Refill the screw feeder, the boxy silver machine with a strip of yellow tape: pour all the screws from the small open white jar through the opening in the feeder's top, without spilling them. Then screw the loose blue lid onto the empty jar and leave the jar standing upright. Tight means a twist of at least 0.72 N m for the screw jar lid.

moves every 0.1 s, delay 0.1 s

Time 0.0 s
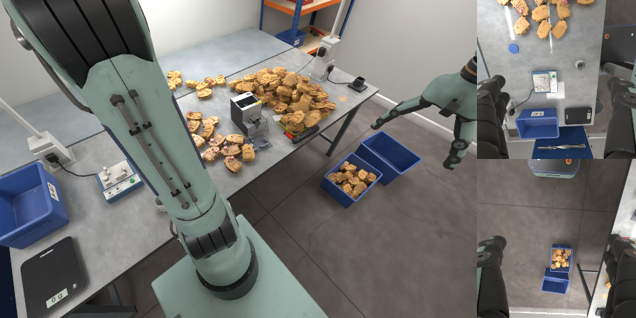C553 R610600336500600500438500578152t500408677i515590678m485590678e583540252 L410584378500600500562500422153t500592677i515409678m485409678e460522305

hold
L501502499500502501500t500496500i500504500m500504500
L502506498499506502500t500493500i500508500m500508500
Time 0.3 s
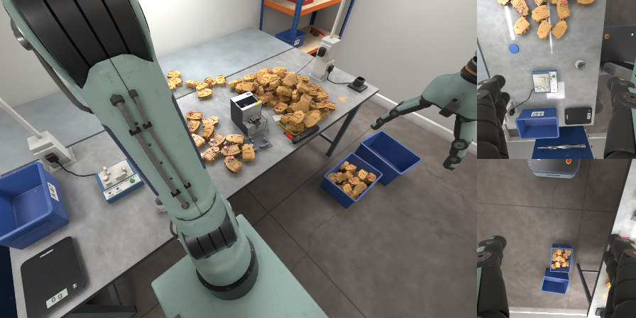C553 R610600336500600500438500578152t500408677i515590678m485590678e583540252 L410584378500600500562500421153t500591677i515410678m485410678e460522305

L505512496498513504500t500490500i500510500m500510500
L507518494497520505500t500489500i500510500m500510500
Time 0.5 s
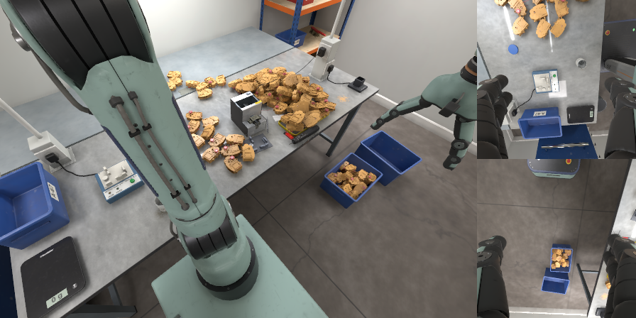C553 R610600336500600500438500578152t500408677i515590678m485590678e583540252 L411586377497600499554501416146t500585677i515417678m485417678e460521303

L510524492495526507500t500491500i500510500m500510500
L511528490493531508500t500493500i500511500m500511500
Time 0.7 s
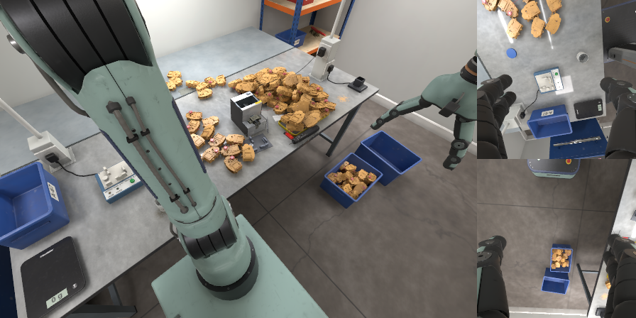C553 R610600336500600500438500578152t500408677i515590678m485590678e583540252 L412591376492600496538500407133t500578677i515423678m485423678e461521300

L512531490492534508500t500494500i500511500m500511500
L512532490491534508500t500494500i500511500m500511500
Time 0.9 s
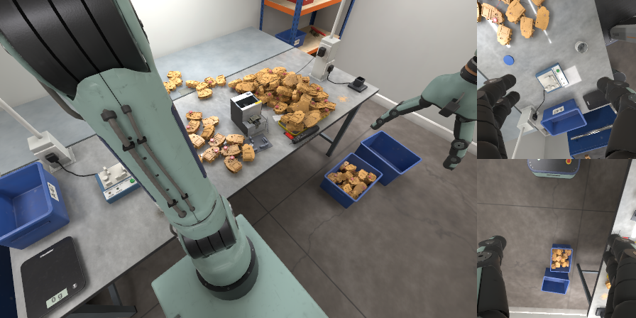C553 R610600336500600500438500578152t500408677i515590678m485590678e583540252 L415598374484599494513496401122t500575677i515430678m485430678e462520297

L513533489489533508500t500493500i500511500m500511500
L513532489488533508500t500493500i500511500m500511500
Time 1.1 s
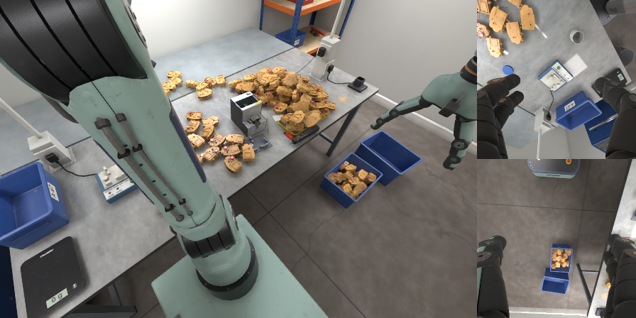C553 R610600336500600500438500578152t500408677i515590678m485590678e583540252 L417605371476597491489488401112t500571677i515437678m485437678e462520295

L512532490487533507500t500492500i500511500m500511500
L512532490485532506500t500492500i500504500m500504500
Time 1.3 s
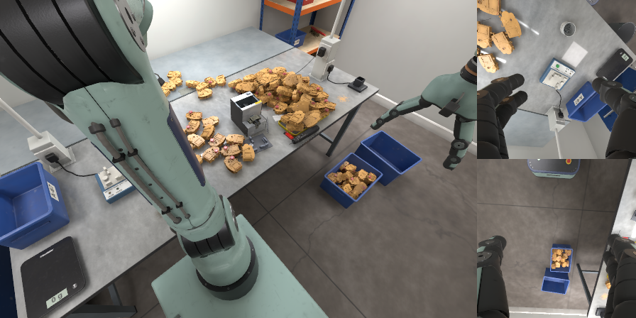C553 R610600336500600500438500578152t500408677i515590678m485590678e583540252 L419612369468594489465477409101t500566677i515443678m485443678e462520294

L512533490484532505500t500491500i500505500m500505500
L512533490483531505500t500491500
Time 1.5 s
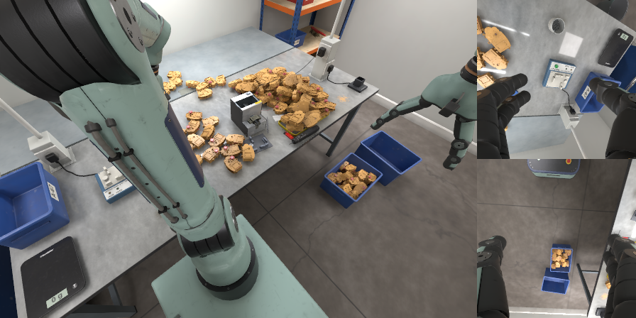C553 R610600336500600500438500578152t500408677i515590678m485590678e583540252 L422619367461591486446465423094t500561677i515445678m485445678e461520296

L513532489482530505500t500502500i500501500m500501500
L513532489480530505500t500496500i500507500m500507500
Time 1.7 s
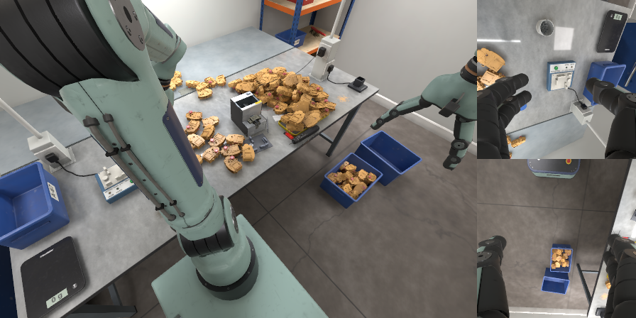C553 R610600336500600500438500578152t500408677i515590678m485590678e583540252 L424626364454587483432454443088t500557677i515447678m485447678e460521299

L512533489479529504500t500501500i500501500m500501500
L512533490478528503500t500496500
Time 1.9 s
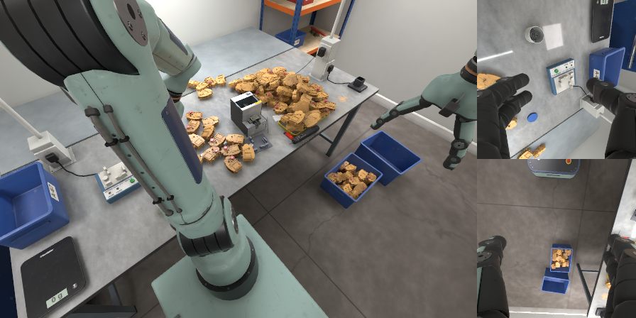C553 R610600336500600500438500578152t500408677i515590678m485590678e583540252 L427633362447583481424444467085t500557677i515450678m485450678e460522305

L512533489477527503500t500496500
L512533489476527503500
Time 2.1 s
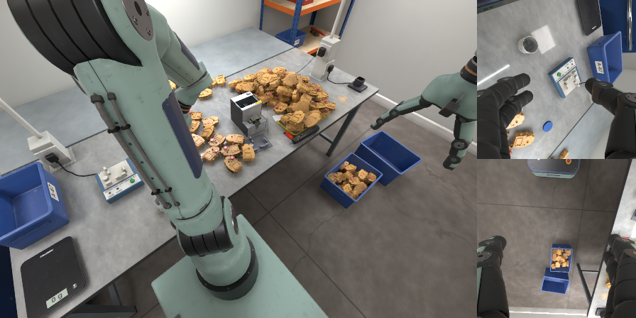C553 R610600336500600500438500578152t500408677i515590678m485590678e583540252 L429640360441578478421439493085t500556677i515449678m485449678e459524313

L512533489475526502500t500498500i500502500m500502500
L512533490474525502500t500490499i500509499m500509499
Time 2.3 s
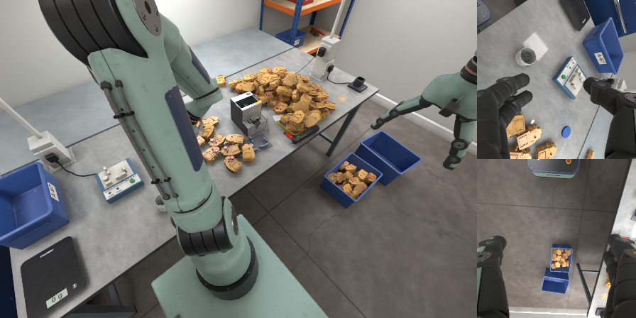C553 R610600336500600500438500578152t500408677i515590678m485590678e583540252 L431647357435572477424438521083t500554677i515449678m485449678e459527322

L512533489473523502500t500499500i500500499m500500499
L512534489472522501500i500498500m500498500
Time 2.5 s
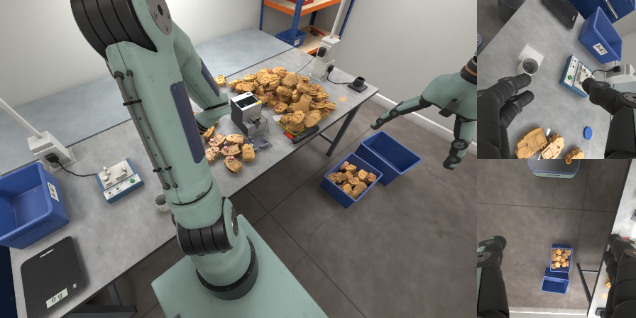C553 R610600336500600500438500578152t500408677i515590678m485590678e583540252 L434654355429566475431444546073t500549677i515454678m485454678e460532334

L512533490472521501500t500504500e505535556
L512532490472520501500e511538554
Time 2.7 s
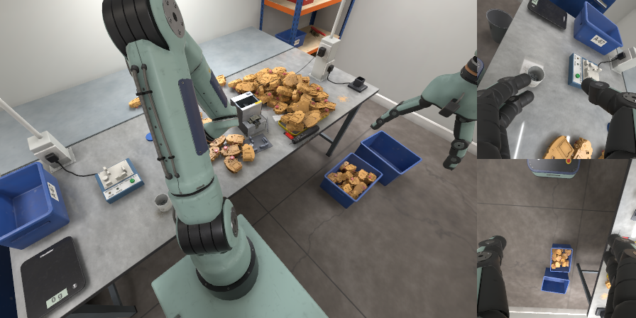C553 R610600336500600500438500578152t500408677i515590678m485590678e583540252 L436662353424560473441456567080t500552677i515450678m485450678e461539346

L510532489472518500500e520540550
L509532490473515501500i500499500m500499500e530541546
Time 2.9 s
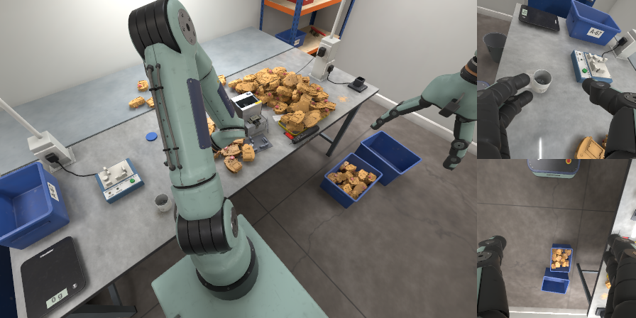C553 R610600336500600500438500578152t500408677i515590678m485590678e583540252 L439668350420553472451471583081t500553677i515449678m485449678e465548357

L505531491476512502500e531544542
L500531492480509504500e525547538
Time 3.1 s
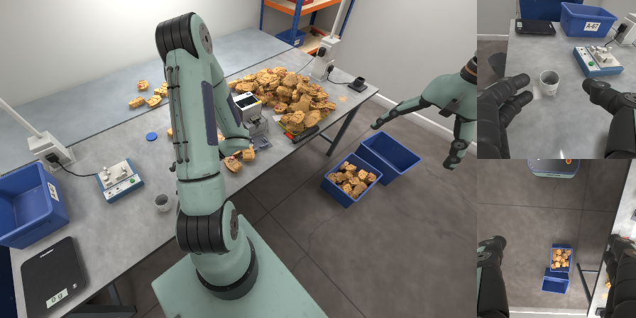C553 R610600336500600500438500578152t500408677i515590678m485590678e583540252 L440675348417546470460487591082t500553677i515449678m485449678e472558367

L496532492484507506500e520552535
L492531493490504507500e516553530
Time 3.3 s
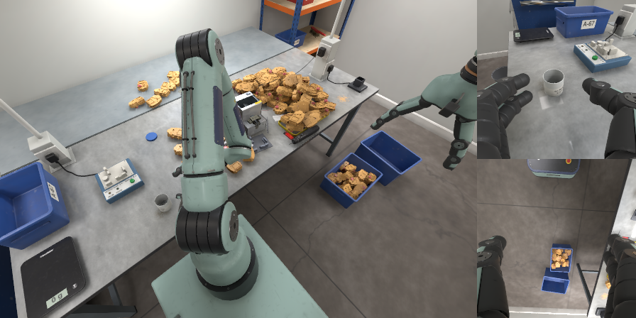C553 R610600336500600500438500578152t500408677i515590678m485590678e583540252 L439682347413539469465497594082t500553677i515449678m485449678e477569375

L490528495494502508500e512548524
L491521496497500506500
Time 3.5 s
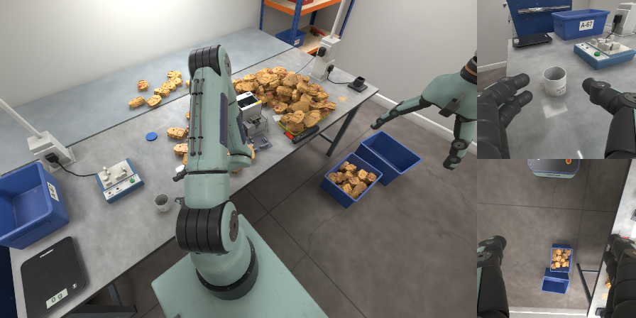C553 R610600336500600500438500578152t500408677i515590678m485590678e583540252 L436688345410531469467500594082t500553677i515449678m485449678e479580380

L494514497498500504500
L497506498
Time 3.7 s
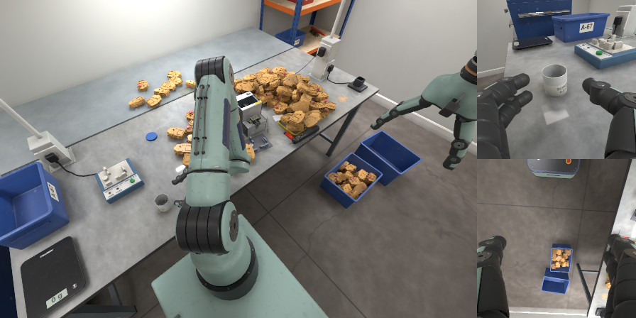C553 R610600336500600500438500578152t500408677i515590678m485590678e583540252 L435691345409528468467500594082t500553677i515449678m485449678e481586382

L499502499
hold
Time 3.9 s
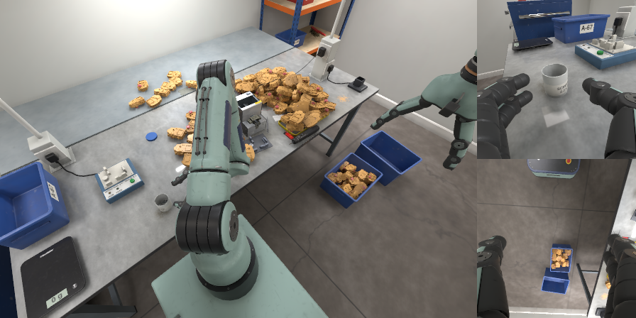C553 R610600336500600500438500578152t500408677i515590678m485590678e583540252 L435692345409527468467500594082t500553677i515449678m485449678e481587382

hold
L497502499t500498500i500502500m500502500
L493506497t500495500i500505500m500505500
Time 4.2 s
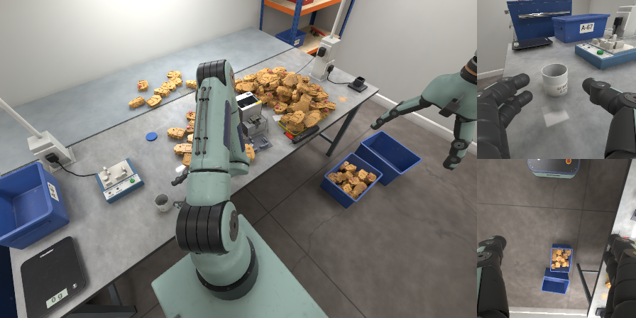C553 R610600336500600500438500578152t500408677i515590678m485590678e583540252 L435692345409528468467500594082t500553677i515449678m485449678e481587383

L487510494
L483513493t500495500i500505500m500505500
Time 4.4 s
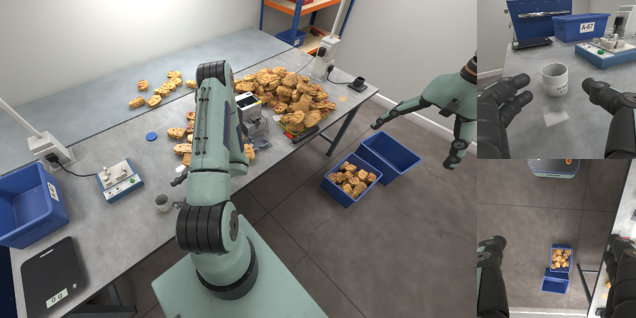C553 R610600336500600500438500578152t500408677i515590678m485590678e583540252 L433693344409528468467500594077t500550677i515451678m485451678e479589383

L480514492i500502500m500502500
L480513492t500494499i500505499m500505499
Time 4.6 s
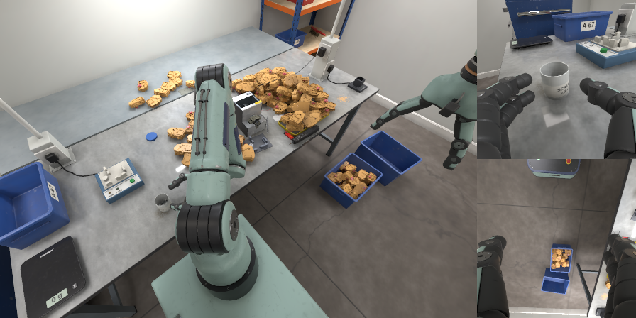C553 R610600336500600500438500578152t500408677i515590678m485590678e583540252 L429696342409527468467500594072t500548677i515454678m485454678e477592384

L482509492t500498500i500503500m500503500
L486505494t500498500i500502500m500502500
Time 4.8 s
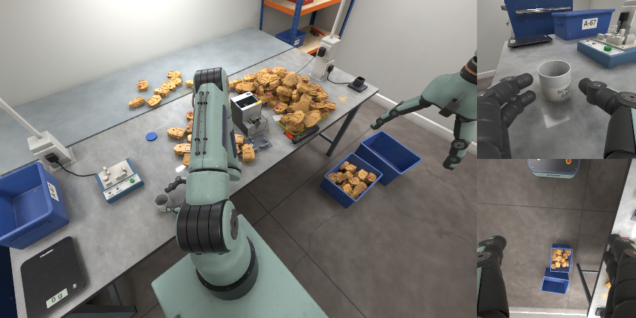C553 R610600336500600500438500578152t500408677i515590678m485590678e583540252 L424699340409527468467500594067t500545676i515456678m485456678e475595385

L490503496t500494499i500505500m500505500
L494502498t500499500i500501500m500501500
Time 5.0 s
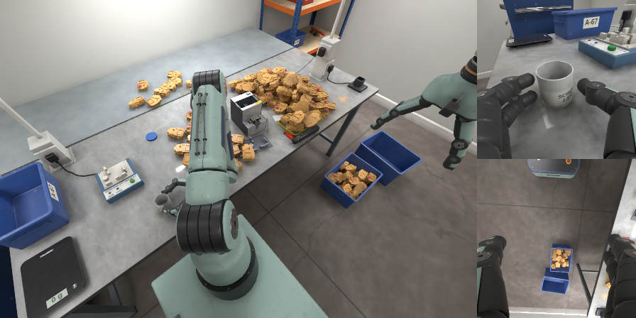C553 R610600336500600500438500578152t500408677i515590678m485590678e583540252 L422700339409527468467500594065t500544677i515457678m485457678e474596385

L497500499
Le496499500
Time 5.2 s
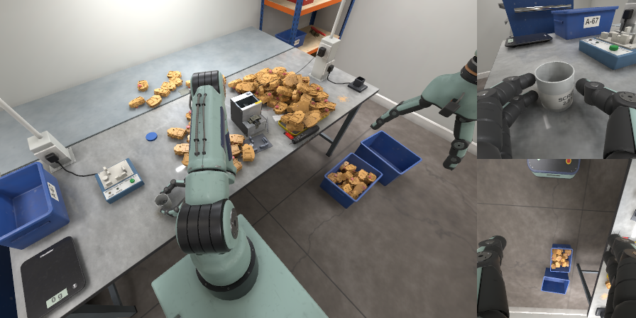C553 R610600336500600500438500578152t500408677i515590678m485590678e583540252 L420700339409528468467500594061t500542676i515459678m485459678e474596385

Lt500502500
Lt500498500i500501500m500501500
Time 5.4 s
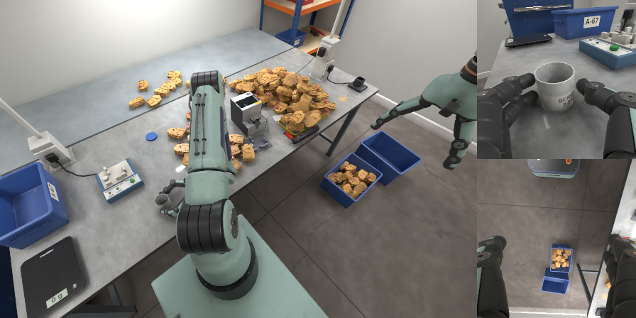C553 R610600336500600500438500578152t500408677i515590678m485590678e583540252 L420700339409528468467500594063t500543677i515458678m485458678e473596385

Lt500495500i500505500m500505500
hold
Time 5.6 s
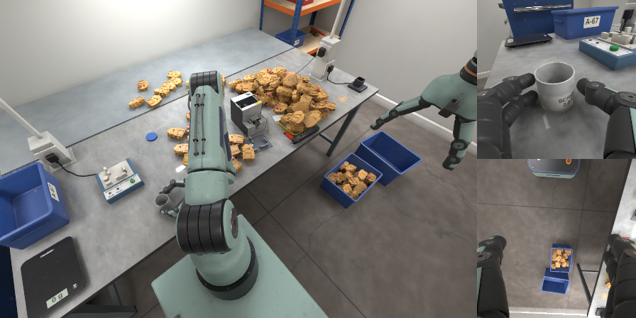C553 R610600336500600500438500578152t500408677i515590678m485590678e583540252 L420700339409528468467500594062t500543676i515458678m485458678e473596385

Lt500495500i500505500m500505500
Lt500495500i500505500m500505500
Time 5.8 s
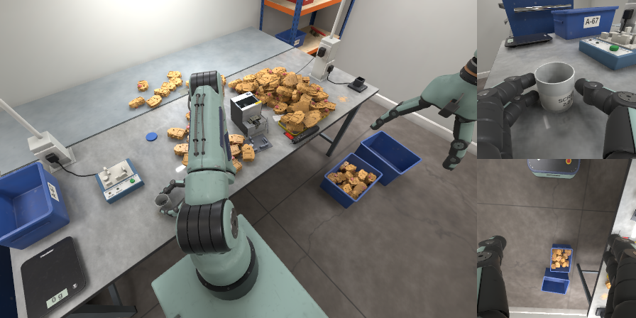C553 R610600336500600500438500578152t500408677i515590678m485590678e583540252 L420700339409528468467500594055t500539677i515462678m485462678e473596385

Lt500495500i500505500m500505500
Lt500498500i500501500m500501500
Lt500494498i500504499m500504499
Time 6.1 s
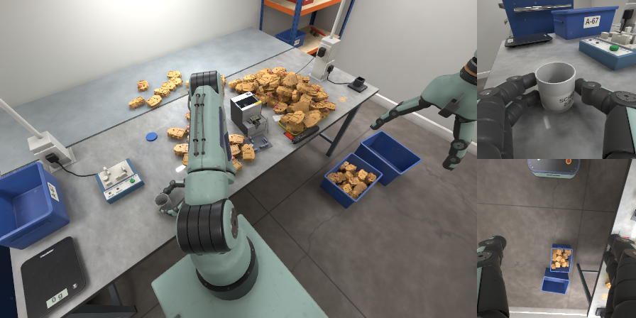C553 R610600336500600500438500578152t500408677i515590678m485590678e583540252 L420700339409528468467500594052t500538677i515464678m485464678e473596385

Lt500489497i500507498m500507498
Lt500488497i500509498m500509498
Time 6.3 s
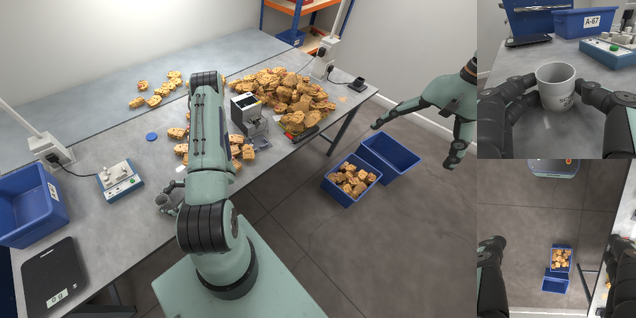C553 R610600336500600500438500578152t500408677i515590678m485590678e583540252 L420700339409528468467500594051t500537676i515464678m485464678e473596385

L500499500t500488497i500509498m500510498
L500495500
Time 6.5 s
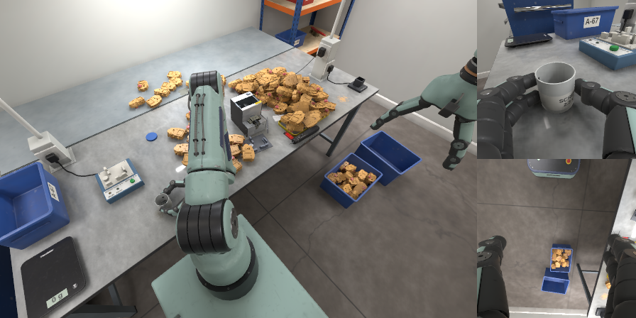C553 R610600336500600500438500578152t500408677i515590678m485590678e583540252 L420700339409528468467500594050t500536676i515464678m485464678e473596385

L500490500
L502482501500501500500
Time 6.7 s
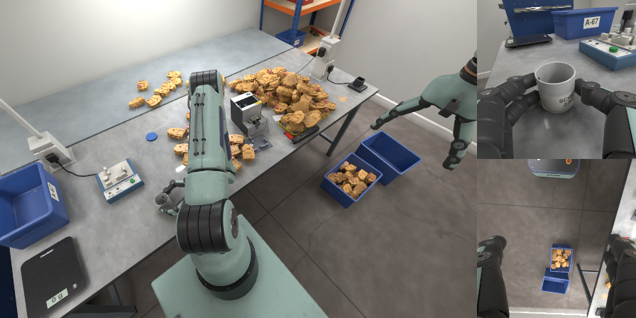C553 R610600336500600500438500578152t500408677i515590678m485590678e583540252 L420698339409528468467500594050t500536676i515464678m485464678e473594384

L506476504500502500500
L512474510500505499500
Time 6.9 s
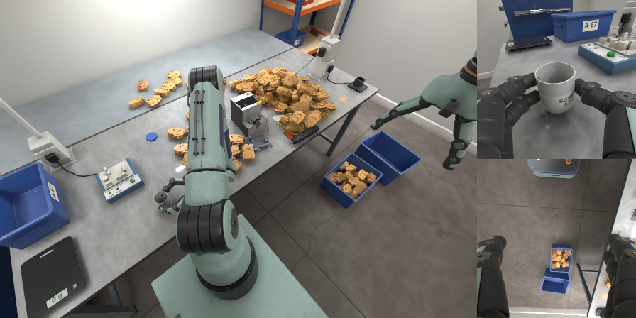C553 R610600336500600500438500578152t500408677i515590678m485590678e583540252 L421693340409528470468500595050t500536676i515464678m485464678e474588383

L519475516500508499500e514471490
L527479523500511499500e520475491
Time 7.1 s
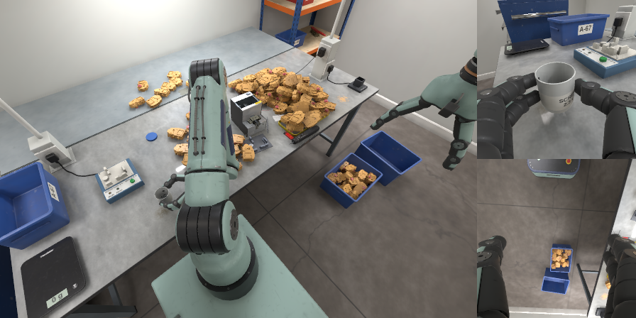C553 R610600336500600500438500578152t500408677i515590678m485590678e583540252 L425688343408529475474501597050t500536676i515464678m485464678e477582381

L533483528500513498500
L536486531500514498500
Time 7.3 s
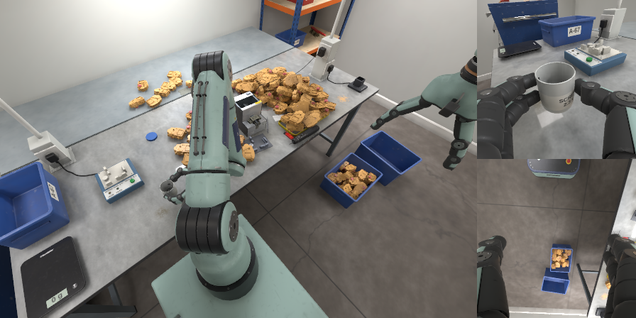C553 R610600336500600500438500578152t500408677i515590678m485590678e583540252 L432684350406531484483501599050t500536676i515464678m485464678e482577378

L537487532500515499500
L538488532500516499500e527486490
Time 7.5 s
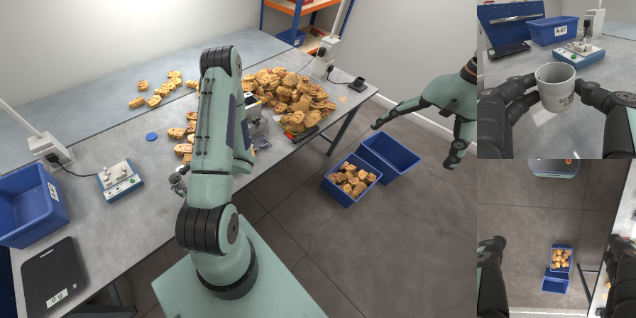C553 R610600336500600500438500578152t500408677i515590678m485590678e583540252 L440681357406532494494501600050t500536676i515464678m485464678e489573376

L538488532500516499500
L537488532501516499500
